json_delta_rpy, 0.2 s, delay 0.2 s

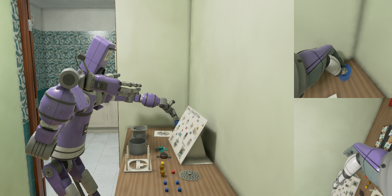R 427 -343 1379, 43 90 2, 84 -40 -36, 96, tips 15 -12 123, 21 106 124, 4 106 125, -13 107 122. L 551 685 962, 54 4 -84, 7 -100 0, 0, tips 15 -35 124, 16 -57 126, 6 -44 67, -10 -40 59. Base. Camera 688 -1183 1455, -21 96 -16, 98 21 -1

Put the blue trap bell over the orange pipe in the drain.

{"left": {"position": {"x": -22.3, "y": -6.3, "z": 25.1}, "rotation": {"roll": 0.1, "pitch": -0.1, "yaw": 0.7}, "middle": {"middle_x": 0.0, "middle_y": -1.1, "middle_z": -0.7}, "ring": {"ring_x": 0.0, "ring_y": -1.0, "ring_z": -1.0}}}
